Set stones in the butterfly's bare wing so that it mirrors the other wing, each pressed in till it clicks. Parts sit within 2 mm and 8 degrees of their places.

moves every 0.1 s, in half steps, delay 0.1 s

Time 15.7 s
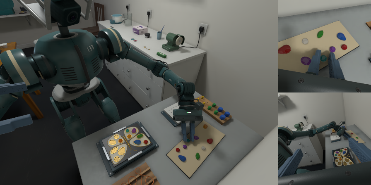C540 R435553307580519557557505418110e359607299 L550631327501568427400501500020e530611437

hold
L500500500500500500491
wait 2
L500500500500500500494
L500498500
L500488500500500500494
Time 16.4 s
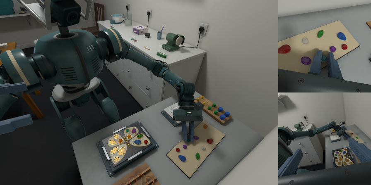C540 R435553307580519557557505418110e359607299 L550631327501568427400501500015e530611437

L497476501500500500504
L482466501
L462462500500502500500
L434462501500504500500
L410466501500506500500
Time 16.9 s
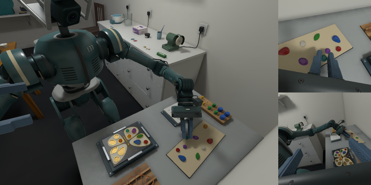C540 R435553307580519557557505418110e359607299 L546625327500568427400501500015e531610437

L396472501500506500500
L392480501501506503500
L390486500501506503500
L390490500499506502500
L390494500500508500500
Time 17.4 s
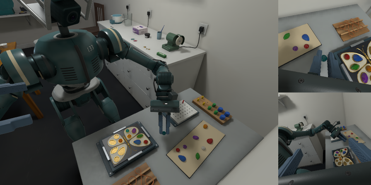C540 R435553307580519557557505418110e359607299 L520618327497568427400500505015e530611436

L390498500500508500500
L390502500500506500500
L389506502499506502500
L395510503499506502500
L405516501500506500500
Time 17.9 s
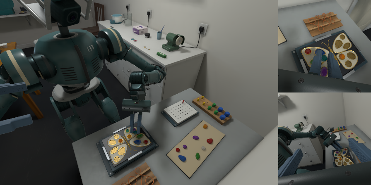C540 R435553307580519557557505418110e359607299 L491618328492568427401500511015e526615427

L425518501502504501500
L452518500502504501500
L476510500500502500500
hold
hold
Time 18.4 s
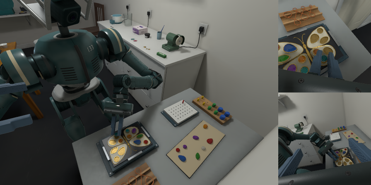C540 R435553307580519557557505418110e359607299 L475622328490568428401500514015e520620420

hold
hold
hold
L502502501
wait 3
L498508499
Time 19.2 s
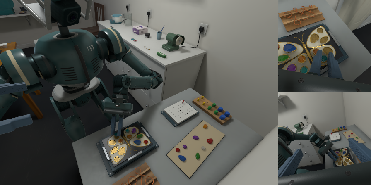C540 R435553307580519557557505418110e359607299 L475622328490568428401500514015e521620421

L498516499
L498518499
L500512500
L500506500
hold
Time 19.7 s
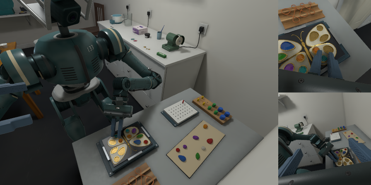C540 R435553307580519557557505418110e359607299 L475626328490568428401500514015e520621422

hold
L500502500500500500516
hold
hold
hold
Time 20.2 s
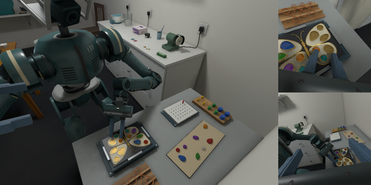C540 R435553307580519557557505418110e359607299 L475626328490568428401500514031e520621422

L500492500
L500480500
L511472501
L530474501
L559480501
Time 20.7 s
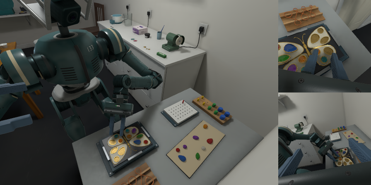C540 R435553307580519557557505418110e359607299 L476622328490568428401500514031e521620421

L585482501500502500500
L602486503
L606492504500502500500
L607496502500502500500
L607498502500502500500
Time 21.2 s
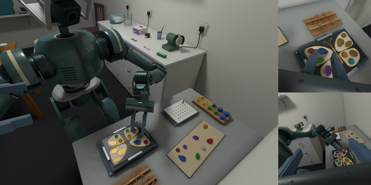C540 R435553307580519557557505418110e359607299 L499618329489568428401500515031e528614431

L608500503
L608504503500502500500
L607508502
L607510502
L608514505501502498500
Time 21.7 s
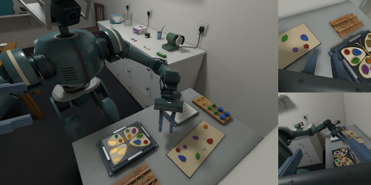C540 R435553307580519557557505418110e359607299 L527619329487568428401500517031e531609438

L606518504
L600524502
L594528501500502500500
L578530503
L554530503
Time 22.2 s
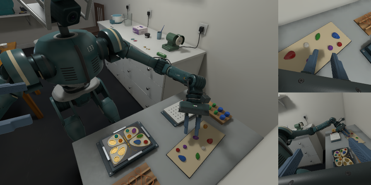C540 R435553307580519557557505418110e359607299 L554624330486568428402500519031e532606436

L528524502
L513512500
L504502500
hold
hold
hold
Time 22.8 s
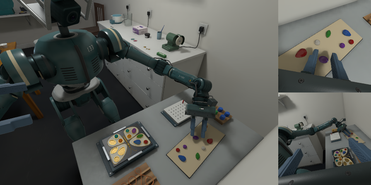C540 R435553307580519557557505418110e359607299 L559628330486568428402500519031e532606434

L500508500
L497514501500502500500
L497516501
L498512499
L500508500
L500504500
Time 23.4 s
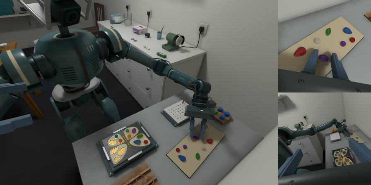C540 R435553307580519557557505418110e359607299 L559631330486568428402500520031e532607434

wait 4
L498498499
hold
hold
hold
L500500500500500500489
hold
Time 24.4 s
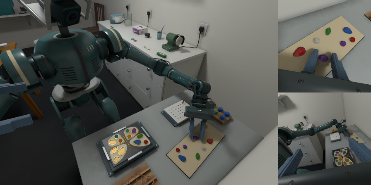C540 R435553307580519557557505418110e359607299 L559631330485568428402500520031e532607434

hold
hold
L500494500
L500482500500500500494
L489470499
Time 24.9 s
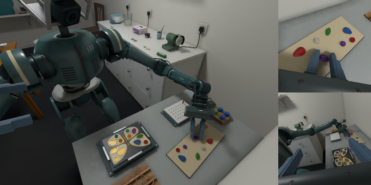C540 R435553307580519557557505418110e359607299 L559630330485568428402500520024e532607434

L472466498
L447466496500502500500
L418468491e499506508
L399472489502504501500e496510505
L391478488500504500500
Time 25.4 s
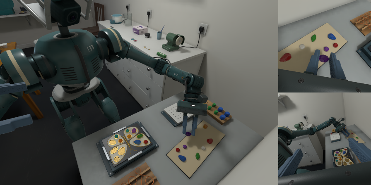C540 R435553307580519557557505418110e359607299 L546622329485568428402500521024e532606436

L391482488500506500500
L389488489499506502500
L389492489
L389494489500504500500
L390496490500506500500
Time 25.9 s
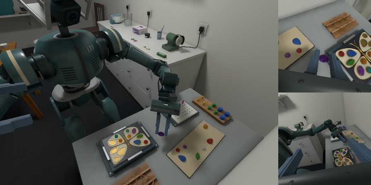C540 R435553307580519557557505418110e359607299 L517618326482568429403500524024e531609435

L390498490
L389504489500504500500
L389506489500504500500
L393510489499504502500
L399512489499504502500
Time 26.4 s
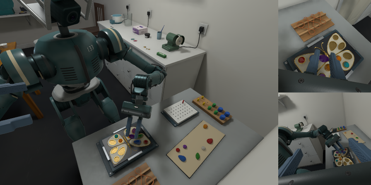C540 R435553307580519557557505418110e359607299 L488619323480569430404500528024e527613425

L414516491500504500500
L437516493500504500500
L464514497
L485506500
L496502500
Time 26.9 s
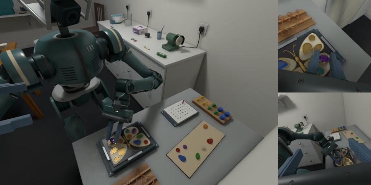C540 R435553307580519557557505418110e359607299 L471623321478568431405500530024e520618416

hold
hold
L500506500
L500512500
L501516498
L501512498
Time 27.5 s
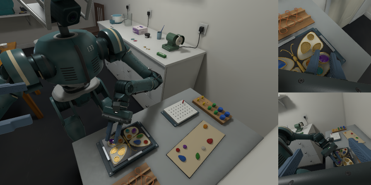C540 R435553307580519557557505418110e359607299 L471624321477568431405500531024e520618417

L500508500
hold
hold
L500502500501500498510
L500502500501500498504
hold
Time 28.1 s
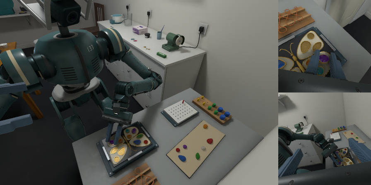C540 R435553307580519557557505418110e359607299 L471625321478568430405500530024e520619417

hold
L500494500
L500482500
L512472499
L534470498500496500500
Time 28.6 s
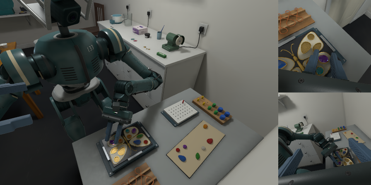C540 R435553307580519557557505418110e359607299 L471623321478569431405500531028e520618417

L564476494500492500500
L589480492500488500500
L608486490500486500500
L614492490500484500500
L616498491500484500500
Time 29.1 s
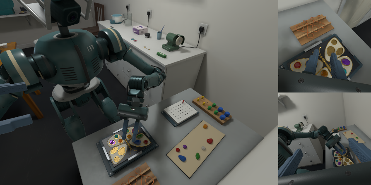C540 R435553307580519557557505418110e359607299 L492618320484569429402500522028e525613420

L613504492498484499500
L614510490498484499500
L612516491500484500500
L609522492500484500500
L600530493500486500500
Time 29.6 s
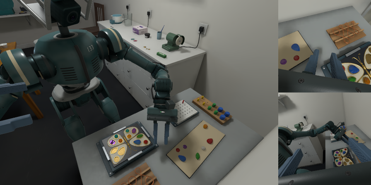C540 R435553307580519557557505418110e359607299 L521620317494568427400500508028e529610427

L584536494501488498500
L559534496501492498500
L532526497
hold
hold
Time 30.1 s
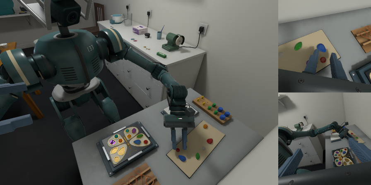C540 R435553307580519557557505418110e359607299 L538628316500568427400500501028e529610428

hold
L500500500500498500500
L500502500500498500492
L497510501
L497518501499500502500
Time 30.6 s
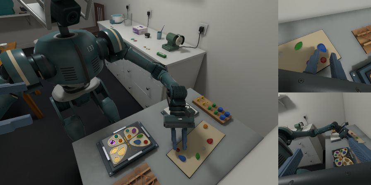C540 R435553307580519557557505418110e359607299 L538628316501568427400500500022e529611428

L499520502
L502514501
L500508500
hold
hold
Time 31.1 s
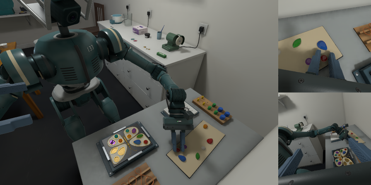C540 R435553307580519557557505418110e359607299 L537632316500568427400500500020e528612429

hold
L500500500500500500491
hold
hold
L500500500500500500494
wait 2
L500492500
L500480500
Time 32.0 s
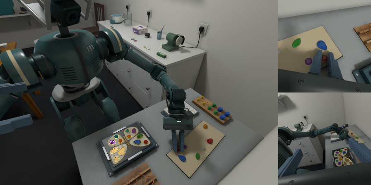C540 R435553307580519557557505418110e359607299 L537632316500568427400500500015e528612429

L494468499
L480464495
L454462490498498499500
L428460485
L409464483
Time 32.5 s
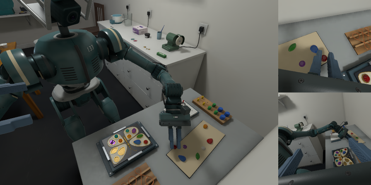C540 R435553307580519557557505418110e359607299 L531623315501568426400500499015e529610427

L401474481
L395484479500498500500
L395490479
L395496479
L397502480
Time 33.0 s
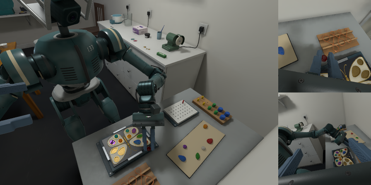C540 R435553307580519557557505418110e359607299 L504618310502568427400500498015e525611417

L399506480500498500500
L405514481
L422518484
L443520490
L468516494
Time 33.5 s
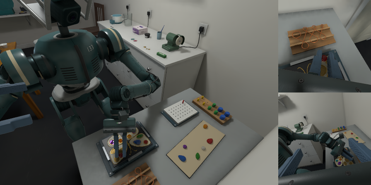C540 R435553307580519557557505418110e359607299 L481621305503568427400500497015e515615404

hold
L498502499
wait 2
L499508502500498500500
L499518502
L500520500
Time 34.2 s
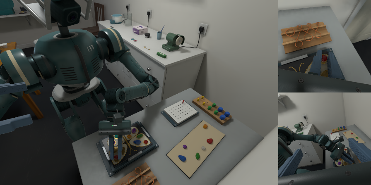C540 R435553307580519557557505418110e359607299 L478623305503568427400500496015e513616403

L500514500
hold
L500504500
L500504500
hold
L500504500500500500515
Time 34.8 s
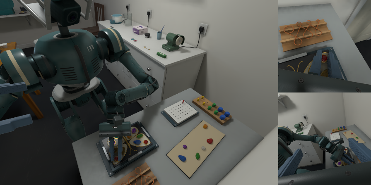C540 R435553307580519557557505418110e359607299 L478626305503568426400500496015e513618404

hold
hold
hold
L500498500
L500488500
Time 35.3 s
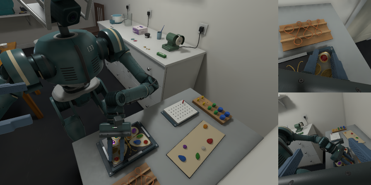C540 R435553307580519557557505418110e359607299 L478626305503568426400500496029e513618404

L503476499
L520470500500494500500
L543472502500486500500
L574478505500476500500
L597482505500470500500
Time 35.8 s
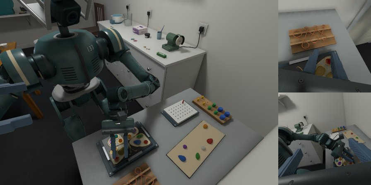C540 R435553307580519557557505418110e359607299 L484620305508568427401500489030e514615403

L608488505500466500500
L611492507500466500500
L611500507500466500500
L611506507500466500500
L608512505500466500500e517486512
